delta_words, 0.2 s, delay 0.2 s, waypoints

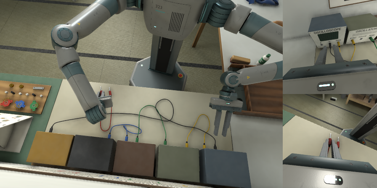R -219 879 394, -13 72 68, 98 -1 20, 13. L 380 814 162, -9 57 -82, -99 0 11, 28. Camera 925, 1 91 41, 100 -1 0

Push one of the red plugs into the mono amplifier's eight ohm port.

R left 2 up 18 near 11 tipnear 2 ccw 19 tipright 2 close 13 L right 0 tipaway 0
